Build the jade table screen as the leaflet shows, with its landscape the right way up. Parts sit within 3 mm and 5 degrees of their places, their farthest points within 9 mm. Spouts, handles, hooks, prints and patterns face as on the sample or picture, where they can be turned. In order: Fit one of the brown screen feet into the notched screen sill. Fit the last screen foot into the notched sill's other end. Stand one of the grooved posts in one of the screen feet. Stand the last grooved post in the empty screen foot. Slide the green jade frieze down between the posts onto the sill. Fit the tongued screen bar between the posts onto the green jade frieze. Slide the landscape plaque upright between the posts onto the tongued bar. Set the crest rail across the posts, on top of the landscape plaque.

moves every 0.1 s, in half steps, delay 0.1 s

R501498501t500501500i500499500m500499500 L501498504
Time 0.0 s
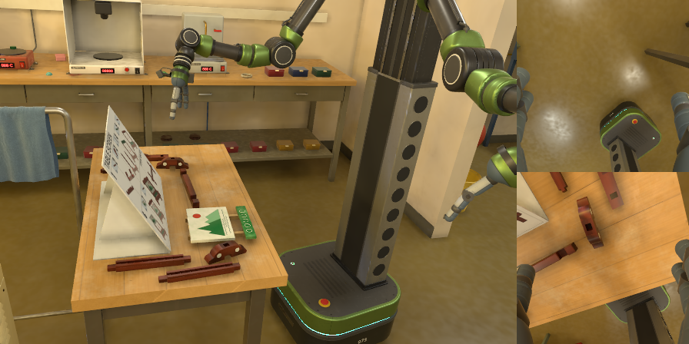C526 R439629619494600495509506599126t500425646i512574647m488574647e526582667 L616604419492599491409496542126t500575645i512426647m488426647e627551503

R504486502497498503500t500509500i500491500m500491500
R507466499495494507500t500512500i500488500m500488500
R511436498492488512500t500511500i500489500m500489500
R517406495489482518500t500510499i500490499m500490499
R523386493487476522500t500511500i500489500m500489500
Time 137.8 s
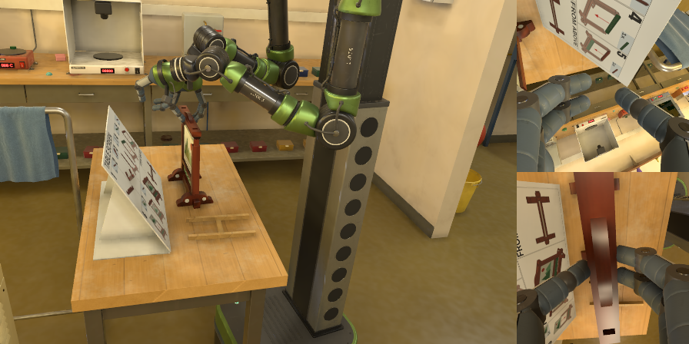C526 R456618570505600504594494533020t500481644i512518646m488518647e527592631 L433597542449574545414458471022t500520645i512481646m488481646e556595513

R504516499501500499500
R503512500
R501506501
R500504503
R500504506497500500500
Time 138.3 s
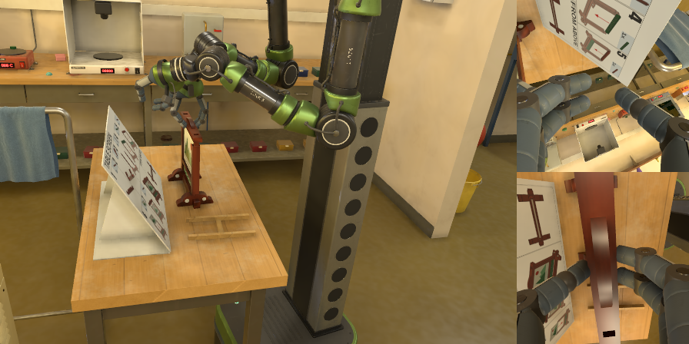C526 R457622569506600506594493533020t500481644i512518646m488518646e526592631 L433597543449574545414458471022t500520645i512481646m488481646e556595513

R501504504
R503504503494500500500
hold
R503504500496500498500t500525489i500477489
hold
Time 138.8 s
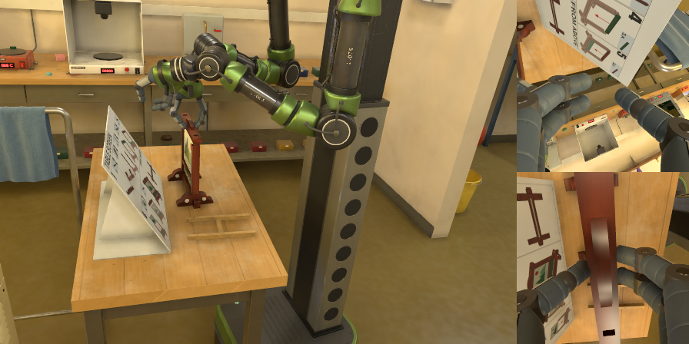C526 R457623570506600503594493533020t500481644i512518646m488518646e528591632 L433597542449574545414458471022t500520645i512481646m488481646e556595513

hold
hold
hold
R503504500
R503508500499498501500
R504512502
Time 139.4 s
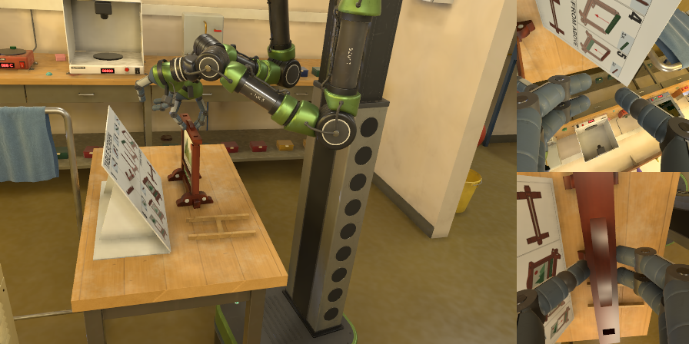C526 R457623569507600502594493533020t500481644i512518646m488517646e528591632 L433597542449574545414458471022t500520645i512481646m488481646e556595513

R504514502
R503516500
R503516500
R503516500
R503520500
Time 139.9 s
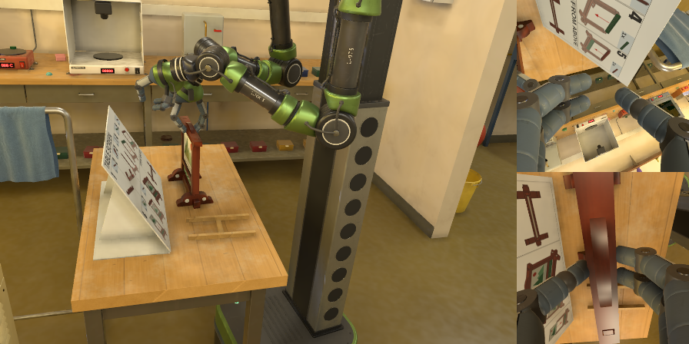C526 R457626570506600501594494534020t500481644i512518646m488517646e529591633 L433597543449574545414458472022t500520645i512481646m488481646e556595513

R503524497
R503522497
Rt500527487i500479492m500478491
R504516499
R504510499
R504504499
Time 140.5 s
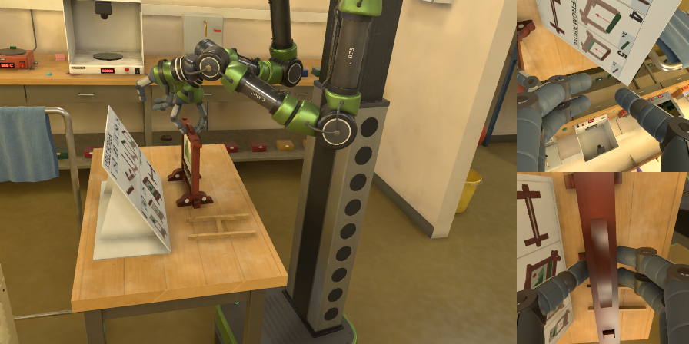C526 R457627570506600501594494534019t500481644i512518645m488518646e530591633 L433597543449573545414458472022t500520645i512481646m488481646e556595513

R504502499
hold
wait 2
R503502500t500514495i500489496m500488496
R503498500t500501500i500499500m500499500
Rt500499500i500501500m500501500
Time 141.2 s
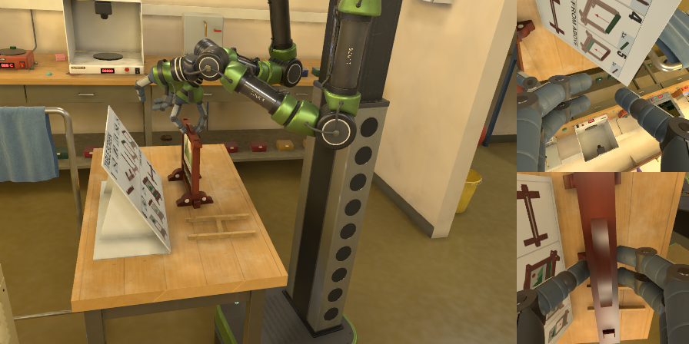C526 R457627570506600501594494534021t500481644i512518646m488518646e530591633 L433597543449574545414458471022t500520645i512481646m488481646e556595513

R503496500t500498500i500503500m500502500
R503484500t500497500i500503500m500503500
R501468501t500492500i500508500m500510500
R501450501499500501500t500481500i500516500m500517500
R501442501t500485501m500515500
R503446500i500510500
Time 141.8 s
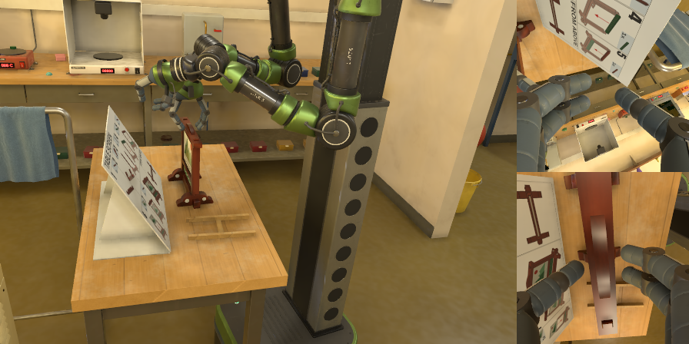C526 R457622570506600501594494534041t500470645i512528646m488528647e529591632 L433597542449574545414458471022t500520645i512481646m488481646e556595513

R501456499
R501474499m500502500
hold
hold
hold
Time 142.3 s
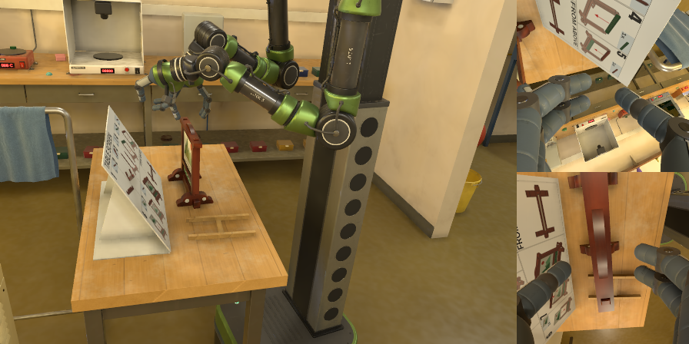C526 R457614570506600501594494534059t500461646i512537646m488537647e527592630 L433597542449574545414458471022t500520645i512481646m488481646e556595513

hold
hold
hold
R501500501
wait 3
R503494503 L503494500
R503480500e500482500 L503482500e503482500
R503462500e500464500 L503462500e501464499
R503446500e499450499 L501446501e500448500
R503440500e497448497 L503440500e500446500
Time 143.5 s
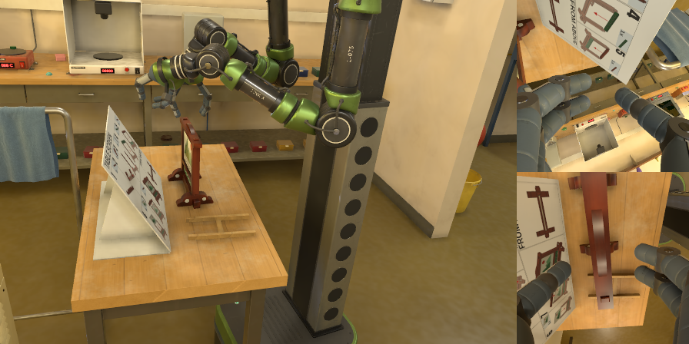C526 R457611570506600501594494534060t500461646i512537646m488538647e526590630 L433594542449573545414458471022t500520645i512481646m488481646e556592513

R503442500e497448497 L503442500e500448500
R503452500e501448501 L503452500e503448500
R501472501e503460503 L501470501e504462499
L501488501
hold
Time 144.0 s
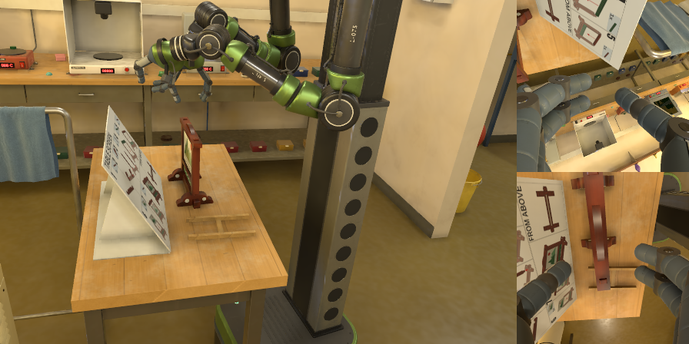C526 R457600570506600501594494534060t500461646i512537646m488538647e527579630 L433584542449573545414458471022t500520645i512481646m488481646e556581513

R503498500
hold
hold
hold
hold
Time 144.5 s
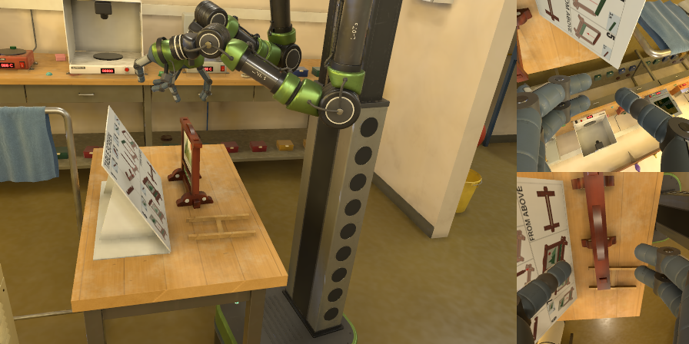C526 R457600570506600501594494534060t500461646i512537646m488538647e527578630 L433584543449574545414458471022t500520645i512481646m488481646e556581513

hold
hold
hold
hold
hold
